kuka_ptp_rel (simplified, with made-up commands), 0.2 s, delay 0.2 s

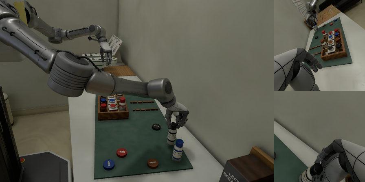R joints 47 62 -65 79 52 -37 41, 745 -453 138, 0 0 -100, 100 2 0, 24, tips 15 29 134, 25 71 136, 7 68 135, -11 44 65. L joints 24 56 -19 111 84 -75 -34, 573 309 211, 0 0 -100, -34 94 0, 60, tips 12 -13 134, 26 -89 136, 7 -89 135, -11 -44 71. Torso joints 817. Base. Camera 310 -1050 636, 33 84 -43, 94 -34 7

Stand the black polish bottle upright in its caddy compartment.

R: PTP_REL {A1 1.80, A2 1.65, A3 0.63, A4 6.41, A5 -0.67, A6 -4.12, A7 3.48}
R: GRIP(8.2)
R: SET_thumb({thumb_x 0.0, thumb_y 1.1, thumb_z -0.1})
R: SET_index({index_x 0.1, index_y -1.0, index_z 0.0})
R: SET_middle({middle_x -0.9, middle_y -0.9, middle_z 0.2})
R: SET_ring({ring_x 0.0, ring_y 0.3, ring_z -1.9})
L: PTP_REL {A1 0.00, A2 -0.07, A3 -0.07, A4 -0.12, A5 -0.06, A6 0.04, A7 -0.08}
L: GRIP(59.8)
